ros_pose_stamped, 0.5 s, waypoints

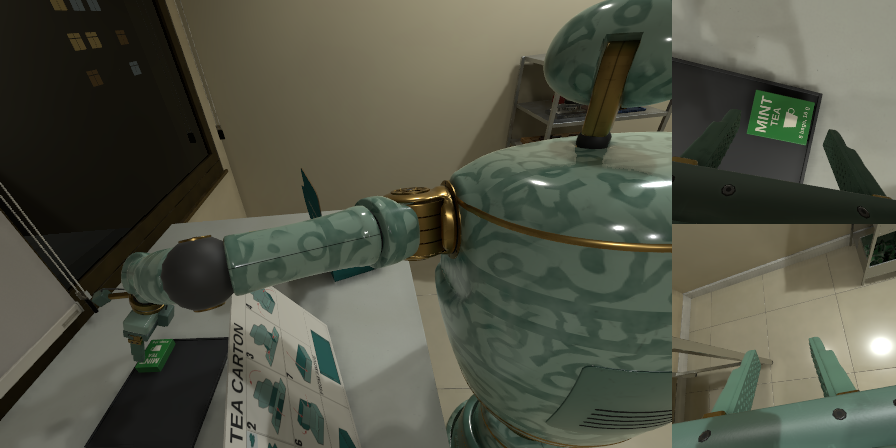R 476 -190 130, 64 15 -75, 2 -98 -18, 50. L 90 823 76, 1 40 -91, 100 -3 -1, 84. Base. Camera -366 322 631, 84 8 -54, 1 -99 -13
right_pose: {position: {x: 0.4756, y: -0.1898, z: 0.1298}, orientation: {x: -0.936, y: 0.020, z: -0.339, w: 0.090}}
right_gripper: {position: 0.0502}
left_pose: {position: {x: 0.0904, y: 0.8234, z: 0.0758}, orientation: {x: -0.703, y: -0.680, z: -0.146, w: 0.146}}
left_gripper: {position: 0.0840}
base: {forward: 0.0000, left: 0.0000, turn_left: 0.000}

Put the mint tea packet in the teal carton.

right_pose: {position: {x: 0.4759, y: -0.1894, z: 0.1296}, orientation: {x: -0.936, y: 0.020, z: -0.339, w: 0.090}}
left_pose: {position: {x: 0.0884, y: 0.8320, z: 0.0473}, orientation: {x: -0.703, y: -0.681, z: -0.146, w: 0.146}}
left_gripper: {position: 0.0890}
base: {forward: -0.0001, left: 0.0000, turn_left: 0.000}
